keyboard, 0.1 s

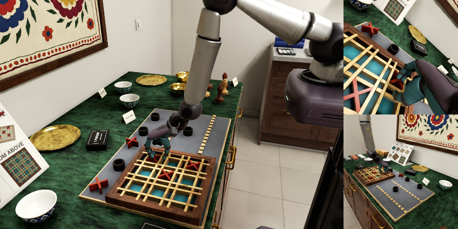R -55 581 800, -2 100 1, -95 -2 32, 31, tips 16 23 124, 23 68 124, 6 69 125, -10 40 65, -21 39 59. Base. Camera 643, 0 46 89, 100 1 0

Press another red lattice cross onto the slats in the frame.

> a1 r5 s1 z4 index 0 2 0
